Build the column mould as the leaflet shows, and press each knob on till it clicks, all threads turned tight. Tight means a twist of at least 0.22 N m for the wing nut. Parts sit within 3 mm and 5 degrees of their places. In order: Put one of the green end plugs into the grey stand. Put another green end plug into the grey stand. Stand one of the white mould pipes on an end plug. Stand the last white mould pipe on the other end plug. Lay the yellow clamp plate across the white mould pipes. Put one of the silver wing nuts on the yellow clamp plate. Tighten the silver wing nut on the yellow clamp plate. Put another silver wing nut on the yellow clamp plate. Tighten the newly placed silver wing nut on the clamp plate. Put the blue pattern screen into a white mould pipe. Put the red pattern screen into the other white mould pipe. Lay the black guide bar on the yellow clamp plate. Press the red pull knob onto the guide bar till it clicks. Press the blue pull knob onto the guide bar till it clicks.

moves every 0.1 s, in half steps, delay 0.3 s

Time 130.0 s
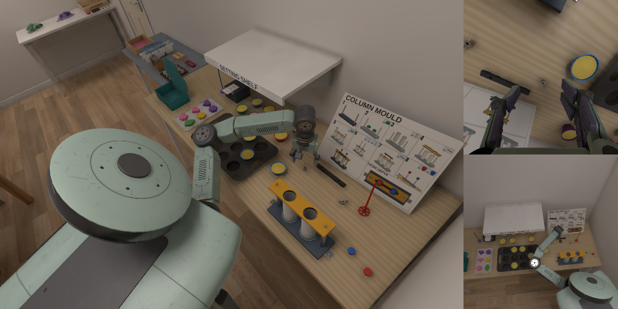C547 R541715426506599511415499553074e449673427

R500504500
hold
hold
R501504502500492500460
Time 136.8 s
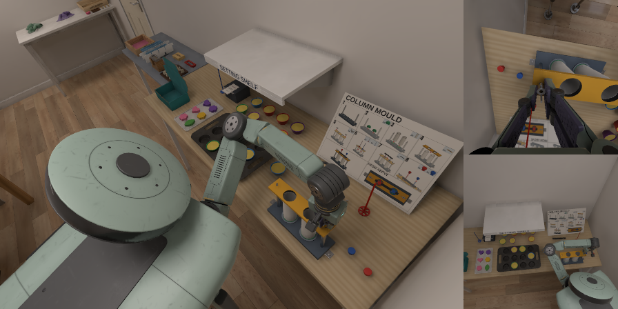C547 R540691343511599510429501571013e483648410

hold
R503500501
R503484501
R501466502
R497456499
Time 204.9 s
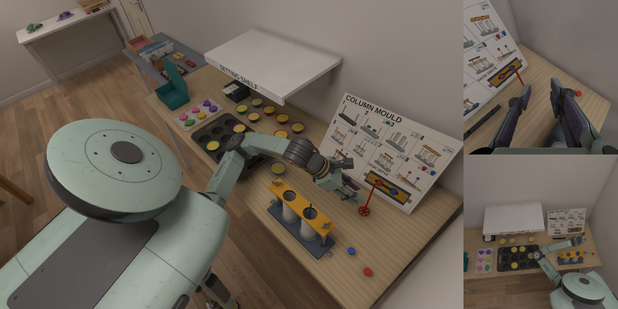C547 R567684359569571485478500403036e479691429

B497492500
hold
hold
hold
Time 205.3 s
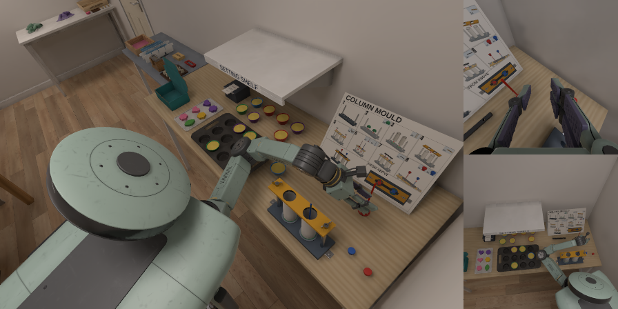C547 R571685354568571485478500403036e483691423

hold
hold
R502498523501500502500
R505494548502502504500
R508492576502502508500
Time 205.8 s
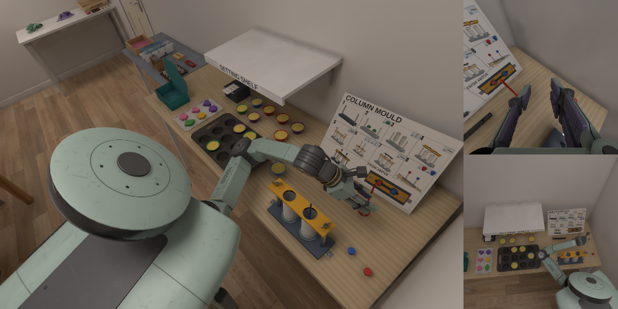C547 R571685354569571485478500403036e483691423

R509492589502504508500
R513496583502502508500
R515504564501502506500
R519514535
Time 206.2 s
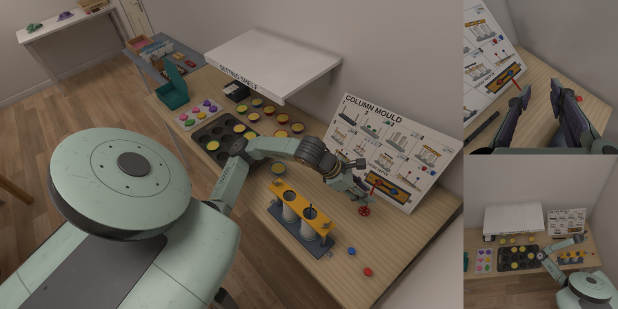C547 R572683365566574484477500403036e478691425

R519520513501500502500
R513514498
R505506497
hold
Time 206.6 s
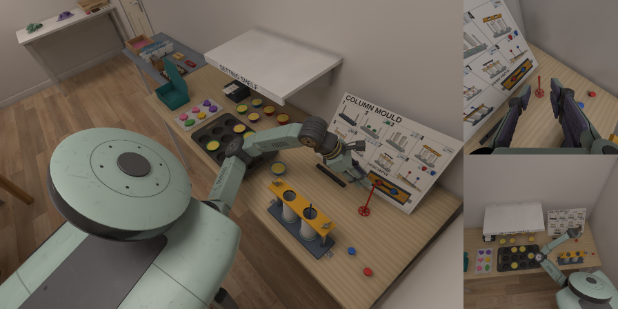C547 R575685376563576483475500403036e477693425

R500500500
hold
hold
hold
R499500503
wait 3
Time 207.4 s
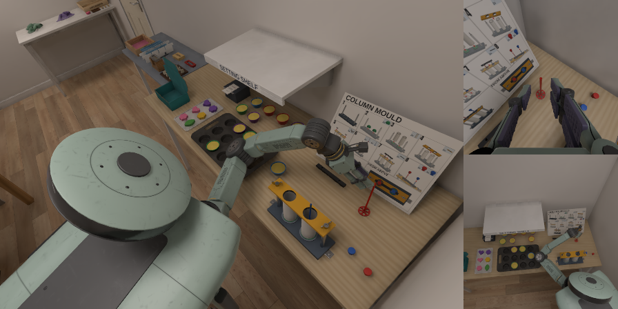C547 R577686376563576484475500403036e477693425

R510512497e511510495
R519524493
R524534491500502500500
R525534492
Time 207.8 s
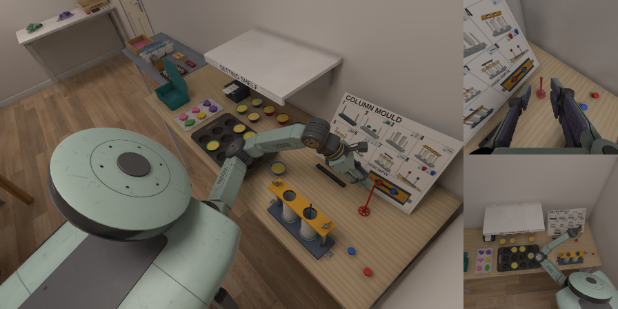C547 R577686376563576484475500403036e477694425

R526532494
R525530492
R522526494
R517520494
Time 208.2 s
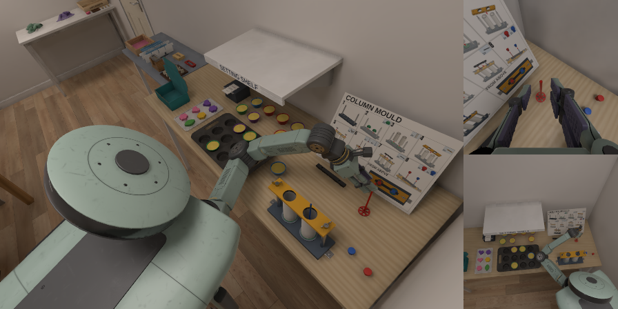C547 R582693375562576484474500403036e480697424

R510514497
hold
hold
hold
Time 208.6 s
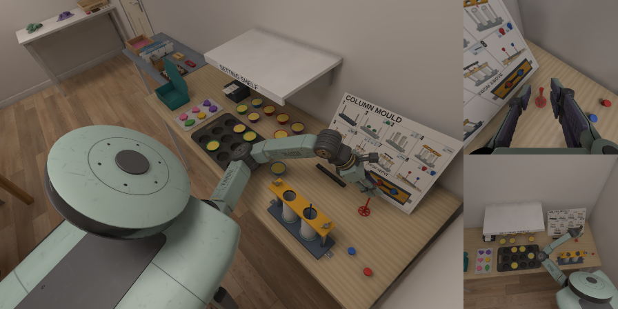C547 R586698374562577484474500403036e482699423

R499500498500500500464
hold
R500500500
hold
hold
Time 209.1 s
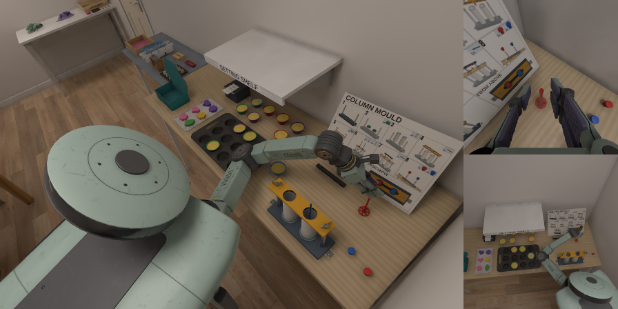C547 R586698374562576484475500403035e482699423

hold
hold
hold
hold
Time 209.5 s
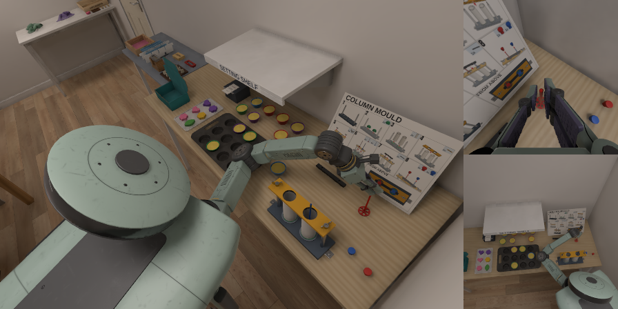C547 R586698374562576484475500403006e482699423

hold
R500496500
R500474500
R496450500
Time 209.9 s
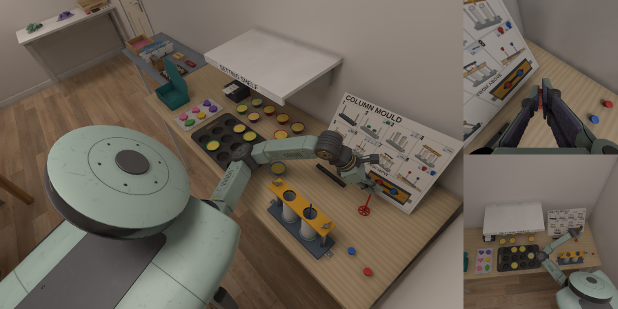C547 R586698374562576484475500403004e482699423

R479428501501504502500
R459420502500508500500
R436422502500512500500
R421430502500514500500
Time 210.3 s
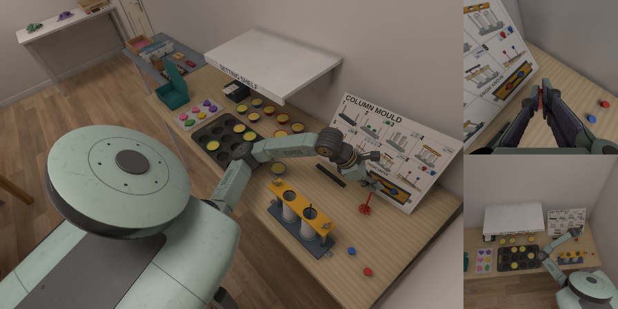C547 R585692374562577483474500403004e483694423

R412434502500516500500e466486512
R410438503500516500500
R410438501500516500500
R408436502500518500500
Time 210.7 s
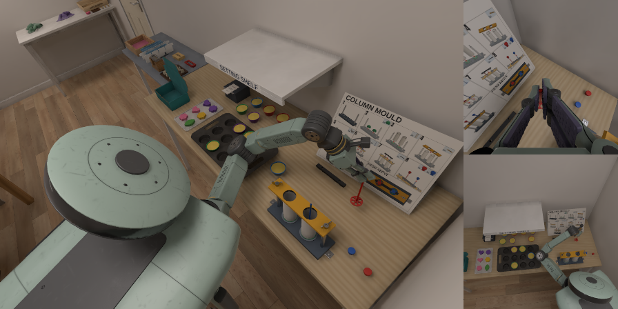C547 R571676374561576479466501406004e476688425

R408442502500518500500e452470510
R404444504500518500500e436464511
R403448502501518502500e426458509
R402452500499518503500e423462506
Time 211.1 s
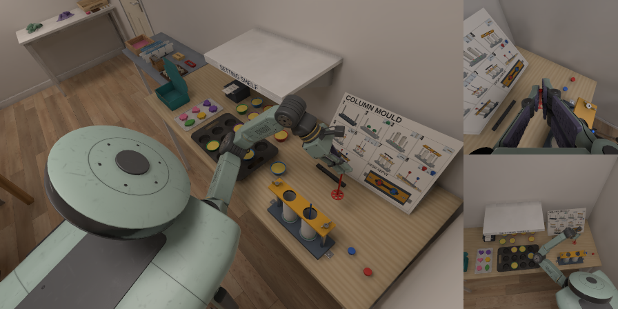C547 R553663374559576472455501411004e467683427

R400460499499518503500e417466502
R403470497498518501500e422480500
R417490498498516501500e440502500
R439512498499512503500e463520502
